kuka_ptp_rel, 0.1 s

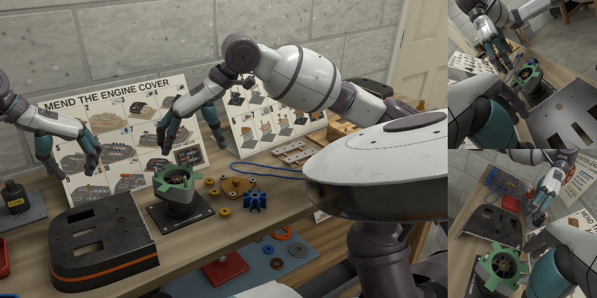R joints 125 28 -63 101 97 -78 -4, 690 81 183, 0 3 -100, 22 98 3, 119, tips 21 -14 152, 30 130 154, 6 130 155. L joints 131 63 -73 86 127 -92 -59, 718 366 170, 0 -5 -100, 1 100 -5, 41, tips 21 -27 153, 34 -88 155, 9 -89 154. Torso joints 272. Camera -56 305 632, 80 -33 -51, -39 -92 -2

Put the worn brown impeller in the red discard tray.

R: PTP_REL {A1 -0.19, A2 -1.93, A3 0.08, A4 -1.47, A5 0.48, A6 -0.25, A7 -2.24}
L: PTP_REL {A1 -0.26, A2 0.20, A3 0.06, A4 -0.07, A5 -0.09, A6 -0.04, A7 -0.35}
